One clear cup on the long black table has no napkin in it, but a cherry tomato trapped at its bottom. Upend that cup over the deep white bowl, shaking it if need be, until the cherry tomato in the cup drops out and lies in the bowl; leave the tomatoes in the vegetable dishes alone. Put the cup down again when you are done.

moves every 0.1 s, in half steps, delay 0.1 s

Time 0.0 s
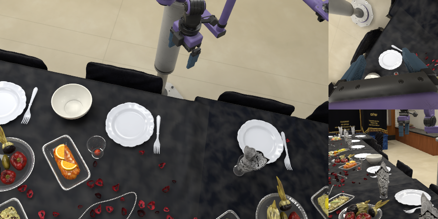C560 R544719425500600500558500419094e532626481

hold
R493512482494496498500
R480528457484490499500
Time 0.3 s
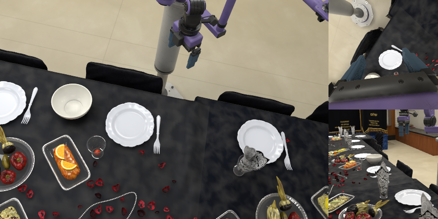C560 R544719425500600499559499419094e532626481

R470540437478484499500
R461544427474482499500
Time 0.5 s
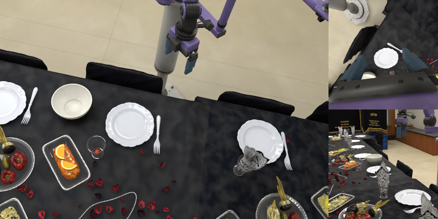C560 R541723419501600492563494422094e532627479

R453546426470480503500
R449544428470480505500
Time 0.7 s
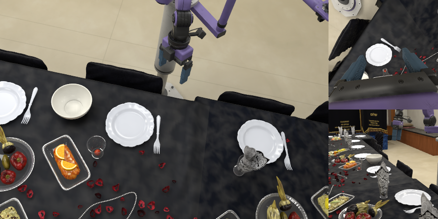C560 R536728410502598482568486428094e531628473

R448542434470482507500
R444542436470482511500
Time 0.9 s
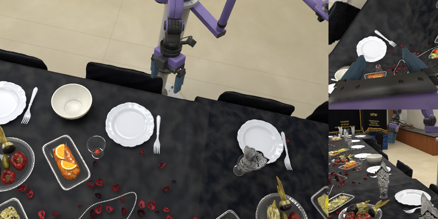C560 R531733403502596472574480435094e528630468

R438540440470482513500
R434538446471484515500
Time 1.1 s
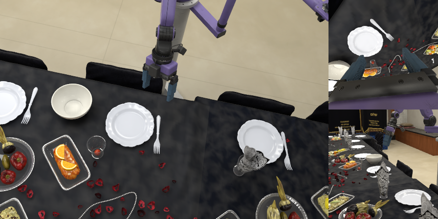C560 R524738396500592461579476443094e526633463

R432538452473484517500
R430536456473486519500
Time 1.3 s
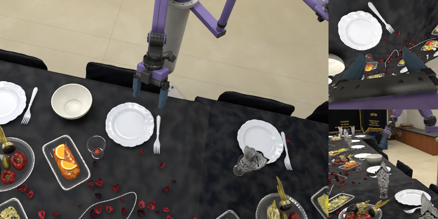C560 R517742390497588452583475451094e522637459

R429536460475488521500
R427536467475488523500
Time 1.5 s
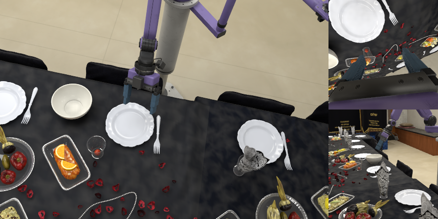C560 R509747385494582443587477457094e518641454

R427536471477488525500
R425538477477492527500
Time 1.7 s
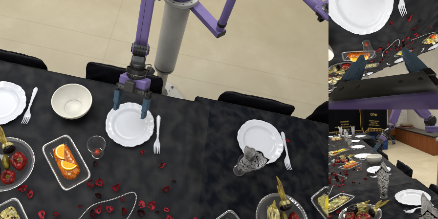C560 R501751382490576435591481464094e514646450

R423542479479494527500
R423548483481494529500
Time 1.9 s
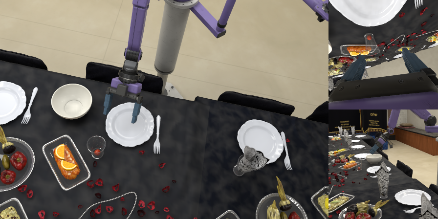C560 R493755379484568429594488468094e509652445

R433550480485496525500
R451550478491500516500
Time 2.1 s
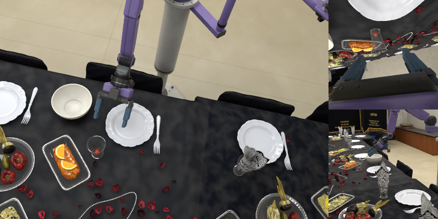C560 R485761377479562424595496471094e504660442

R471536483494500508500
R490516494
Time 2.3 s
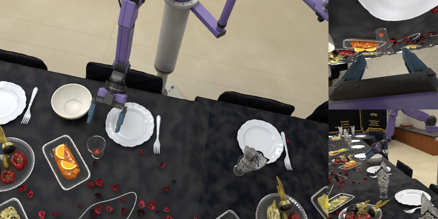C560 R480766375476558422596500471094e500667439

R498502500
R502500500
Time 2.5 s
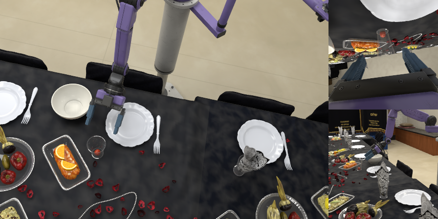C560 R479767374476557422596500471094e499670438

hold
hold
R497518474
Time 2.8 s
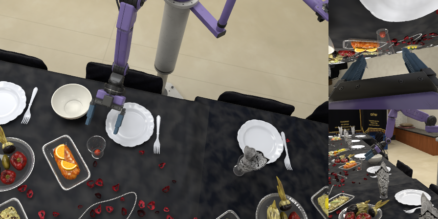C560 R479767374476557422596500471094e499670438

R494538448
R490546436
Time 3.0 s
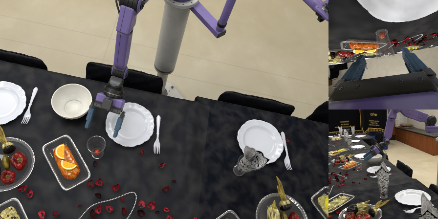C560 R479770370476557422596500471094e499672437

R486546434
R484540445
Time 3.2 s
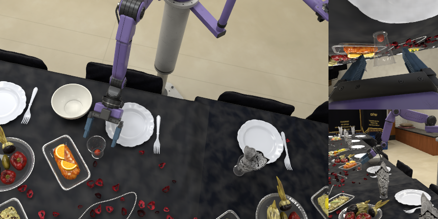C560 R477775363476558422596500471094e500678433

R487530458
R493516478
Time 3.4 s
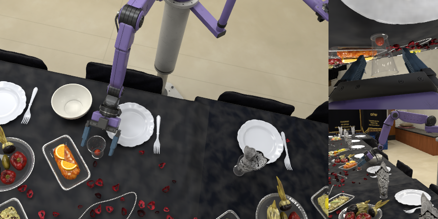C560 R476779357476558422596500471094e500685431

hold
hold
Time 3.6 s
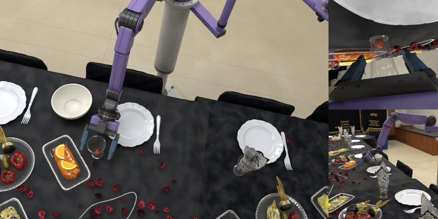C560 R475781356476558422596500471094e499688430

R500498500500500500460
hold
hold
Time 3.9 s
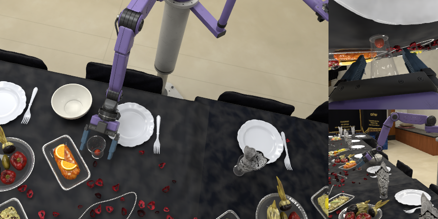C560 R475781356476558422596500471094e499688430

hold
hold
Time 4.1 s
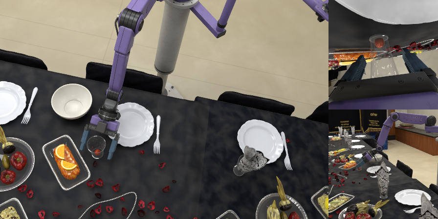C560 R475781356476558422596500471090e499688430

hold
hold
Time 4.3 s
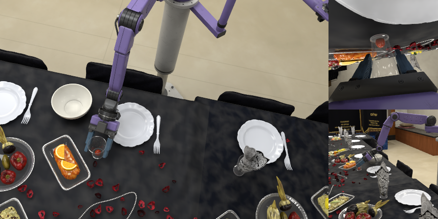C560 R475781356476558422596500471059e499688430

R498500500500500500494
hold
R500500500
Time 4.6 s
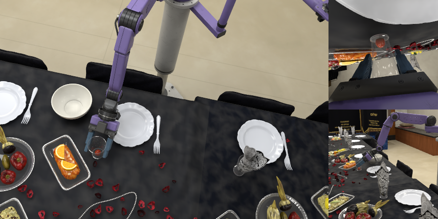C560 R475781356476558422596500471059e499688430

hold
R500496500
R498472502
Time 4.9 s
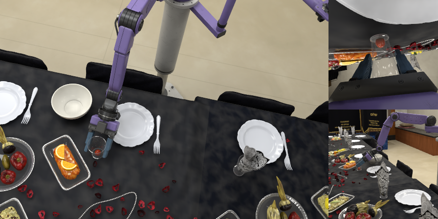C560 R475780356476558422596500471059e499688430

R496442506498502500500
R489420518496506494500
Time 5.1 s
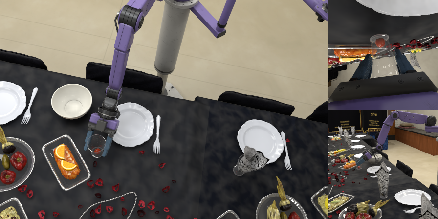C560 R475776356476557422596500471059e499686431

R479412535492512486500
R466424553483524473500
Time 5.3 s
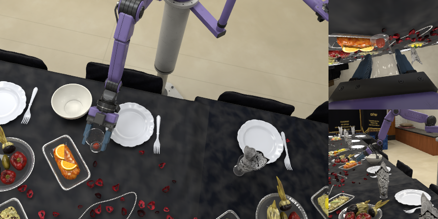C560 R473766359475556421594496467059e499678433

R458442565475536463500
R454464570470540457500
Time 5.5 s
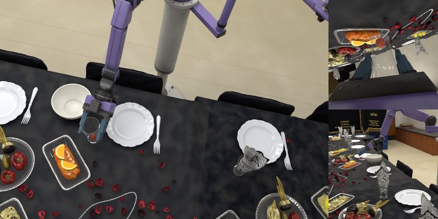C560 R469759366473553420589482458059e497669439

R454482570470538455500
R452494572468536455500
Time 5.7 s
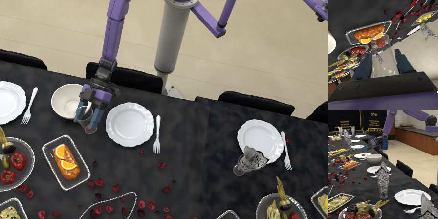C560 R464755373469549418577463448059e494666443

R455504574468536457500
R458512569471532459500
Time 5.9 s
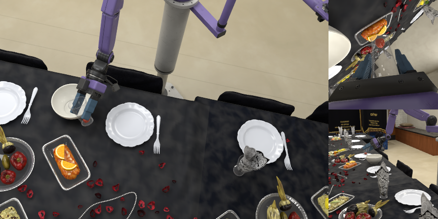C560 R459755382466545417561444444059e490665447

R462516559473526465500
R477510535483516481500
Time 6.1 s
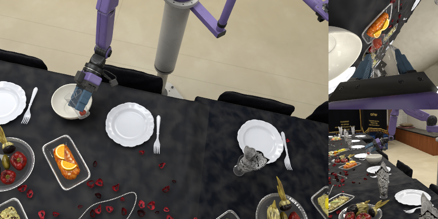C560 R455756389463541417545430445059e485667450

R492504512
hold
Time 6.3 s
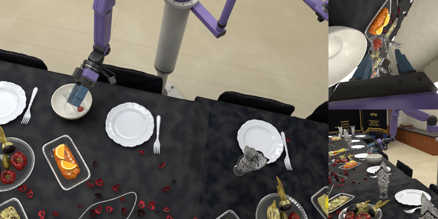C560 R453757392461539416539425447059e482669451

R500500498500500500500
R500500498
R500500498498502496500
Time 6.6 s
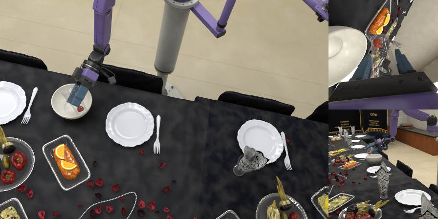C560 R453757392461539417539425447059e482669451

R502502492485510478500
R506504486471520459500
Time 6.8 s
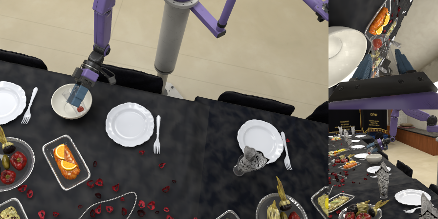C560 R453757392461539416537424447059e482669451

R506506486462522449500
R502504486460522447500
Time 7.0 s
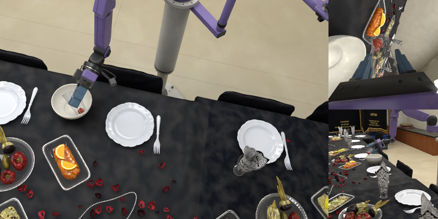C560 R453758390460536415521414454059e483671450

R498504490462520449500
R498502492464516453500
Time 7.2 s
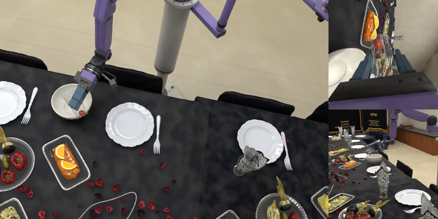C560 R453758389460530414499406467059e482674448

R494500494466514455500
R492500496468514455500
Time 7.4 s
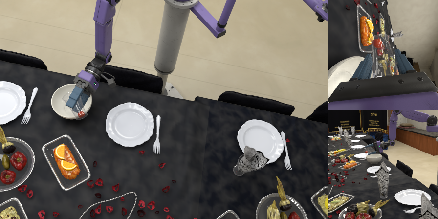C560 R453758388459526412480404481059e482677447

R490498500468512455500
R490498502468510457500
